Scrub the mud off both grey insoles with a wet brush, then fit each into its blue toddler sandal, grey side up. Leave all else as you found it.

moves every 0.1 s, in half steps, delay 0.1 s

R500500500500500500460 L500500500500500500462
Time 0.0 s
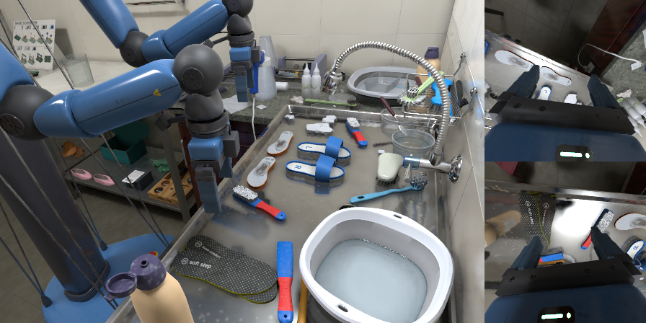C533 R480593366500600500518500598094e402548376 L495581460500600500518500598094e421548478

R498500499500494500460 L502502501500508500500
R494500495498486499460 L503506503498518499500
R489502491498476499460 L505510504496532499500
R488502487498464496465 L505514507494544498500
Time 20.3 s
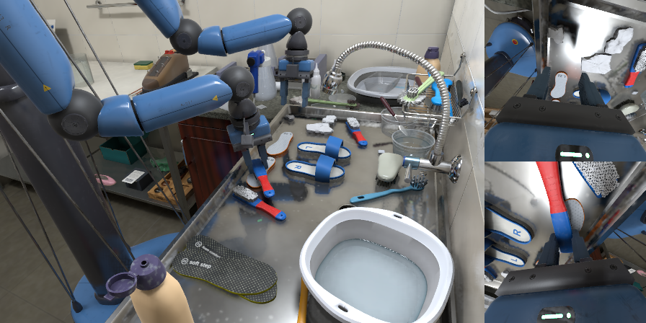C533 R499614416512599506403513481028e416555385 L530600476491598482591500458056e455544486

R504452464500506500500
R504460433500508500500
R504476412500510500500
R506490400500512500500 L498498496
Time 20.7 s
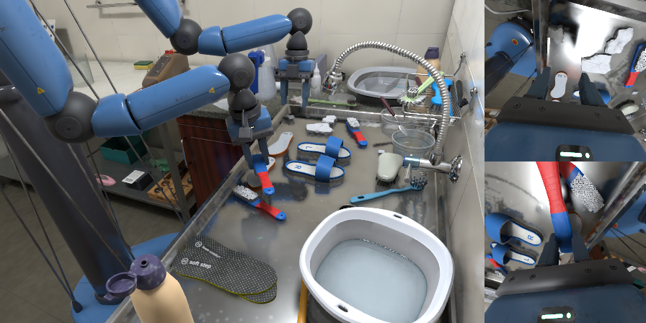C533 R500605405513599506402513486028e415555383 L530600476491598482591500458056e456545486

R507498396499514502500 L493498486
R505500397499514502500 L486498473
R505498397497514500500 L476498457
R507498396498514499500 L471498444
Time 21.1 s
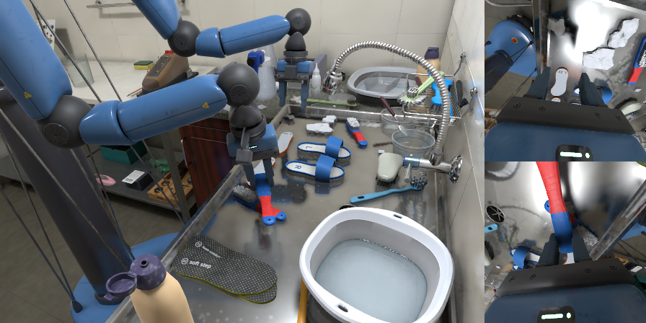C533 R501605383512599505401513496028e414555379 L528600472491598482591500458056e454545485

R507498396498512499500 L471496441
R505498397499512502500 L474496444
R507498399499514502500 L479498456
R510504404498512499500 L485500472
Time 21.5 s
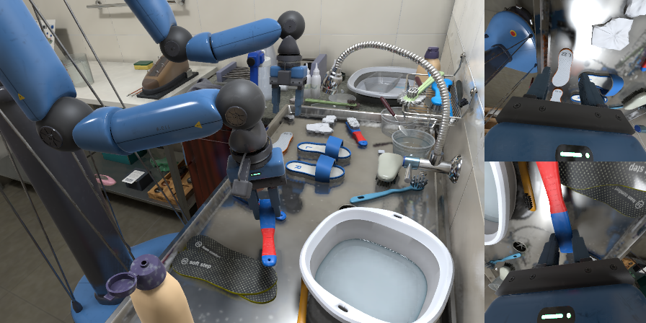C533 R502604360513599504401512506028e417555375 L522599459492598483591500457056e449548481

R516524428498508499500 L493498486
R520542454499506502500
R519544477
R514538493
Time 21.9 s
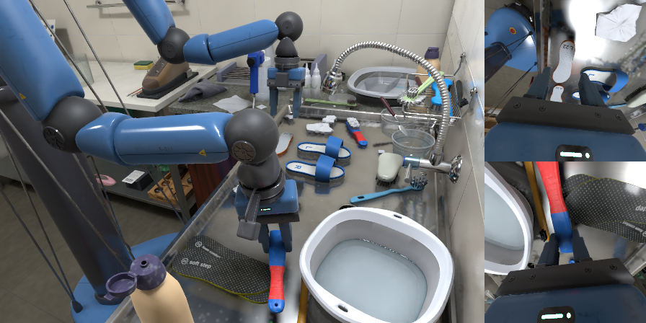C533 R506610346512599503401512512028e423553371 L521599456492598482591500458056e447548480

R508528499
R504518501
R502508501
hold
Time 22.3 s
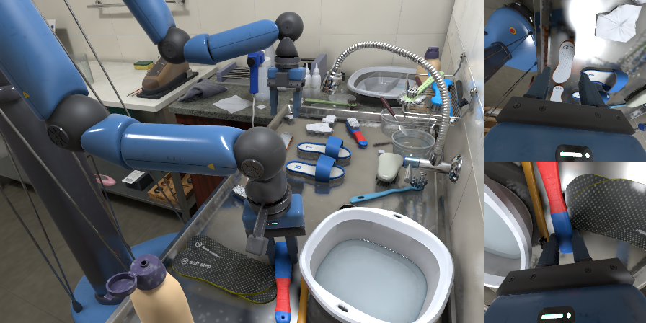C533 R508616345512599503401512512028e425552370 L521599457491598482591500458056e447548480

hold
hold
R499500502500500500513 L502518501
L500538503
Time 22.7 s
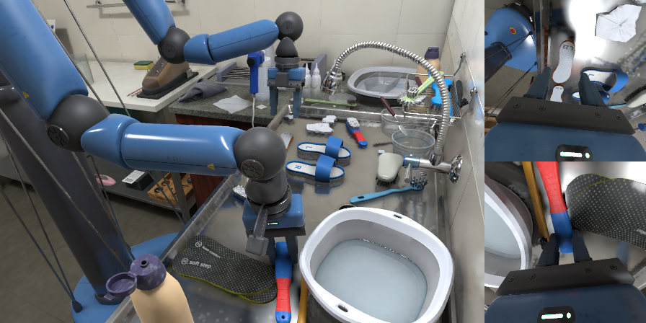C533 R508616345513599503401512512028e425552370 L521599457491598482591500458056e447548480

L500554506500502500500
L502560507
L502554504
R500498500 L502540501
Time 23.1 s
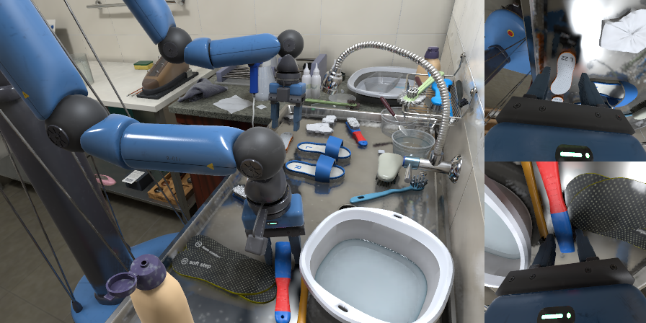C533 R508617345513599503401512512041e425552370 L521612458491598482590500457056e448548480

R498482499 L502528501
R493462499 L500520500
R484442507 L499510502
R472430515
